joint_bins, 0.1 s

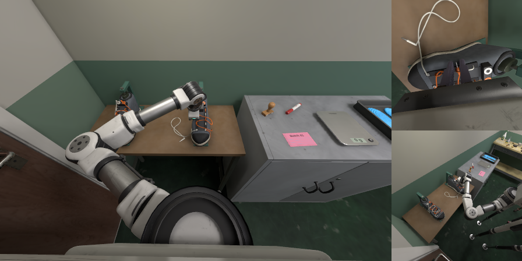R joints -63 85 83 122 113 84 -149, 749 16 123, 44 0 -90, 90 1 44, 15. Torso joints 618. Base. Camera 246 1 604, 63 1 -77, 1 -100 0

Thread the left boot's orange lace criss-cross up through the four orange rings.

128 128 128 128 128 128 128 0 128 128 128 128
